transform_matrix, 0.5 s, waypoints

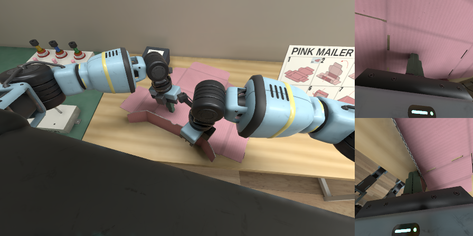R 381 22 62, 2 7 -100, 90 -43 -2, 0. L 508 138 15, -3 -22 -97, -19 -96 22, 0. Base. Head 16 58. Camera 164 18 526, 51 14 -85, 27 -96 0
right matrix: 0.432 0.902 0.016 0.381 0.899 -0.432 0.072 0.022 0.072 -0.017 -0.997 0.062; gripper: 0.000
left matrix: 0.981 -0.195 -0.026 0.508 -0.196 -0.955 -0.223 0.138 0.019 0.223 -0.975 0.015; gripper: 0.000
base: 0.000 0.000 0.000
head: 0.271 1.014

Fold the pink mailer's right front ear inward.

right matrix: 0.874 0.483 0.049 0.349 0.461 -0.857 0.230 -0.043 0.153 -0.179 -0.972 0.031; gripper: 0.005
left matrix: 0.982 -0.187 -0.039 0.504 -0.191 -0.959 -0.211 0.141 0.002 0.214 -0.977 -0.007
